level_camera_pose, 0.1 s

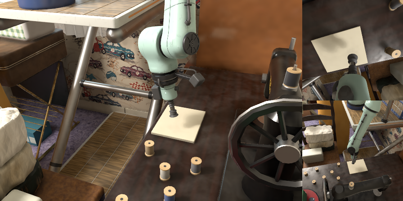R 51 408 598, 20 97 -14, -40 -6 -92, 40. Camera 1138, -1 52 86, 100 2 0
R513602400520597486460494408040

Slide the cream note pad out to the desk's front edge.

R513603401516598488461496408040
